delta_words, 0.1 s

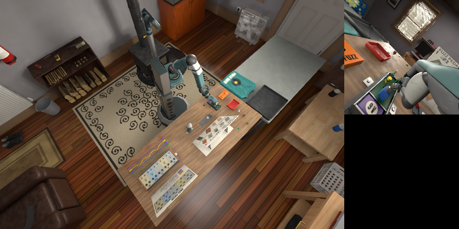R 358 1498 803, 24 95 -19, 74 -30 -60, 0, tips 21 44 80, 17 48 124, 6 43 74. Base. Camera 1551, -7 90 42, 100 7 0

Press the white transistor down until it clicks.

R right 3 up 9 away 2 tipaway 1 ccw 1 tipleft 2t501501500i500500500m500500501 B500500500
